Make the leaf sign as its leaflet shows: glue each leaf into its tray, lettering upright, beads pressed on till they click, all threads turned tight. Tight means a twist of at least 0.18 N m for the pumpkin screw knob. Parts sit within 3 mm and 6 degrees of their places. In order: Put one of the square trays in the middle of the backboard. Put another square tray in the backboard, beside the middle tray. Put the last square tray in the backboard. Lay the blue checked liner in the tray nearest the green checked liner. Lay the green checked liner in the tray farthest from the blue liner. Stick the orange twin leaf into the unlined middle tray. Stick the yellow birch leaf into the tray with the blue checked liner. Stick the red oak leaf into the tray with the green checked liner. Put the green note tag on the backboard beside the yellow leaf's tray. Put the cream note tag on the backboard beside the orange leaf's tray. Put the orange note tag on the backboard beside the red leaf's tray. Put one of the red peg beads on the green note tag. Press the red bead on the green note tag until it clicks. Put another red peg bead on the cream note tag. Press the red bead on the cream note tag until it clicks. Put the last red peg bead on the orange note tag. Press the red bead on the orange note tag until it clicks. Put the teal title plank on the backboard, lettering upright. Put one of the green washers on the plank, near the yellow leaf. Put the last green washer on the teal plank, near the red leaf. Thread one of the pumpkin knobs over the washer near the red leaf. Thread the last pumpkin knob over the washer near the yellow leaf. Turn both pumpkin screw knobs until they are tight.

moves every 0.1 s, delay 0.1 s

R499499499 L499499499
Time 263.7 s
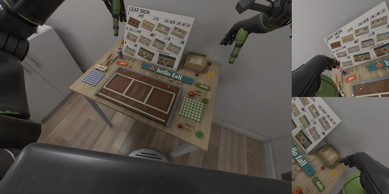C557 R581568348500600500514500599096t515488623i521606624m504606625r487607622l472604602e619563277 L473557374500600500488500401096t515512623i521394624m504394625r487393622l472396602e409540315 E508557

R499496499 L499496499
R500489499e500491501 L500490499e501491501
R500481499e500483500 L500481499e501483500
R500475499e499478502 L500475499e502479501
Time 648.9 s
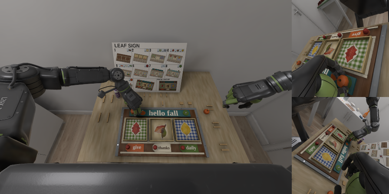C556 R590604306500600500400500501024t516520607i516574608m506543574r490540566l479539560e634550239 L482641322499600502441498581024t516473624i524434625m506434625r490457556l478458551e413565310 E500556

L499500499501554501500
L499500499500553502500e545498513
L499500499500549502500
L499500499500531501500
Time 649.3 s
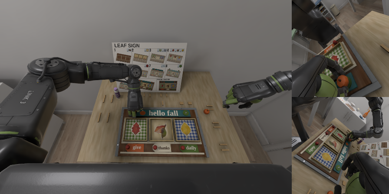C556 R590604306500600500400500501024t516520607i516574608m506543574r490540566l479539560e634550239 L482641322499600502516498599024t515473624i524434625m506435625r490457556l478458551e431564315 E500556

L499500499500512500500
hold
hold
Lt499488497i499508498m500505499
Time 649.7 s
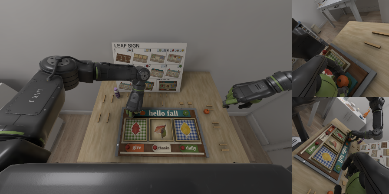C556 R590604306500600500400500501024t516520607i516574608m506543574r490540566l479539560e634550239 L482641322500600502534499594024t515473624i524435625m506435625r490457556l478458551e432564315 E500556

Lt500496499i500503499m500502499
Lt500501500i500499500m500499500
L499500500501500500500t500503500i500496500m500497500
Lt500504500i499495500m500495500
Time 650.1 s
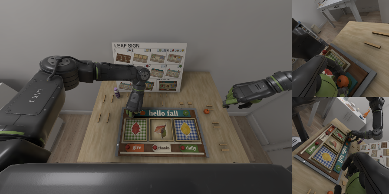C556 R590604306500600500400500501024t516520607i516574608m506543574r490540566l479539560e634550239 L482641322500600502534498594027t515475624i524433625m506434625r490457556l478458551e432564315 E500556

Lt500507500i499491500m500491500r500502504l500502504
Lt500505500i500494500r500501504l500501503
Li500497500m500496500r500502507l501502506
Ll501500503
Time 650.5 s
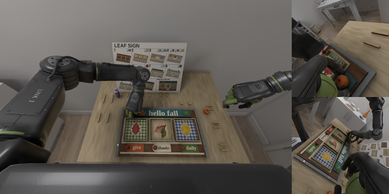C556 R590604306500600500400500501024t516520607i516574608m506543574r490540566l479539560e634550238 L482642322499600502534498594041t515481624i524425625m506425625r490458560l478459554e432564315 E500556

Lm500501500r500500503l500500503
Lr500500502l500500502
Lr500500502
hold
Lr500500501l500500501
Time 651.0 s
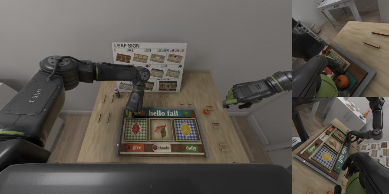C556 R590604306500600500400500501024t516520607i516574608m506543574r490540566l479539560e634550238 L482641322499600502534498594042t515481624i524425625m506425625r490459565l478460558e432564315 E500556

L499498499
L499492499e503493502
L499485499l501501501
L499477499
L499473499
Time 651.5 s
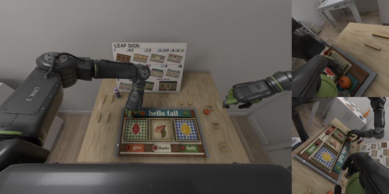C556 R590604306500600500400500501024t516520607i516574608m506543574r490540566l479539560e634550238 L482635322500600502534498594042t515481624i524425625m506425625r490460566l479461560e431560315 E500556

L499476499
L499482499
L499491499
L499496499
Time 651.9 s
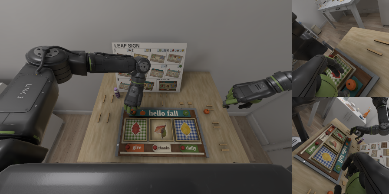C556 R590604306500600500400500501024t516520607i516574608m506543574r490540566l479539560e634550239 L482628322500600502534498594042t515481624i524425625m506425625r490460566l479461560e430556316 E500556

hold
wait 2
Rt501498504i500503505m500500504
Rt501491512i501513514m499505522
Rt502480516i503524515m499528543
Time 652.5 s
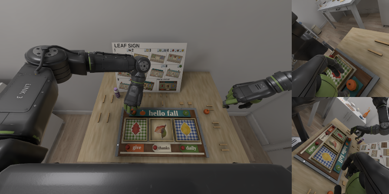C556 R590604306500600500400500501027t517518610i516577612m506543578r490540566l479539560e634550238 L482628322500600502534498594042t515481624i524425625m506425625r490460566l479461560e430556316 E500556

Rt498473511i505524509m500552543
Rt498478504i505513503m501554525
Ri504505500m501532506
Rt499496499i503502499m501515499
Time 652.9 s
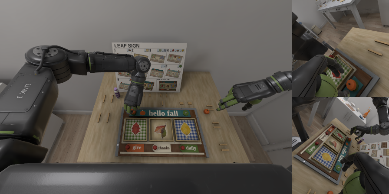C556 R590604306500600500400500501096t516489623i522604625m506597626r490540566l479539560e634550238 L482628322500600502534498594042t515481624i524425625m506425625r490460566l479461560e430556316 E500556

hold
hold
R499508504t500505502i500497500m500493501 L491497497500493500500
R499518509t500512502i500491500m500487501 L482494496500487500500e477494495
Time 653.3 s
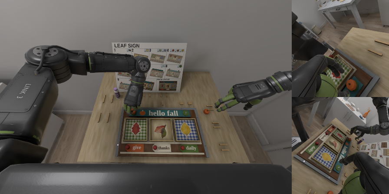C556 R590604307500600500400500501096t515488623i523601626m506606625r490540566l479539560e634551239 L482628322499600502533498594042t515481624i524425625m506425625r490460566l479461560e428556315 E500556

R498529515t500512501m500487500 L476492495500483500500e469492492
R498537519t500511500i500495498m500489499e499510512 L475491495499482500500e467494490
R499542521i500493499m500488500 L475491495499482499500
R499543523t500506499i500490500m500488500 L476491495500482499500
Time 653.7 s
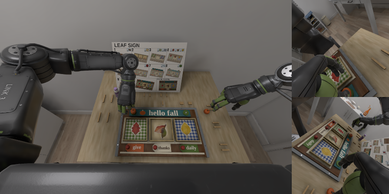C556 R590619314500600500400500501072t515503625i523591625m506589625r490540566l479539560e633557249 L472625320499600502507498600042t515481624i524425625m506425625r490460566l479461560e414553311 E500556

R499543522t500510500i500488500m500495500 L475492494500481500500
R499538520t500511500i500496500m500495500 L475491494500481500500
R499530512t500503500i500496500 L475491494499482500500
R499521505t500501500m500496500e497507506 L475491494499482499500e471494479
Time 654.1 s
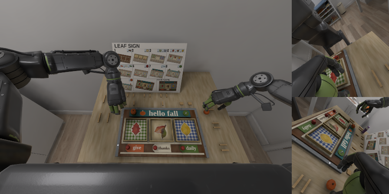C556 R590638323500600499400500501052t515513625i523580626m506579625r490540566l479539560e630566259 L461621318499600502478498598042t515481624i524425625m506425625r490460566l479461560e399552302 E500556

R499510501t500503500m500499500 L475491494500482499500
R499502500m500499500 L475491494500482500500
R499499499m500501500 L476491495500482500500
L475492495500482500500
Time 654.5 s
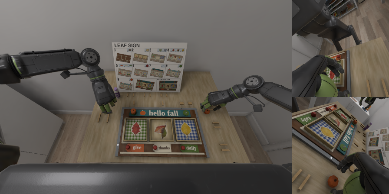C556 R591641325500600500400500501047t515515625i523578626m506577625r490540566l479539560e629566261 L450617316499600501452499588042t515481624i524425625m506425625r490460566l479461560e386550291 E500556

L475492495499481500500
L476492494499481499500
L475491494500482499500e481495470
L475491495500482500500e482496469
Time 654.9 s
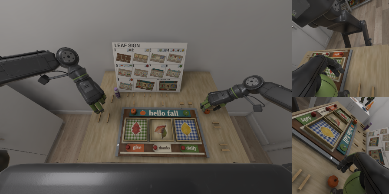C556 R591641325500600500400500501047t515516625i523578626m506578625r490540566l479539560e630566261 L438613313500600500427500568042t515481624i524425625m506425625r490460566l479461560e377549277 E500556

L476491495500482500500
L475492494499482500500
L475492495500482500500
L476492495500482500500
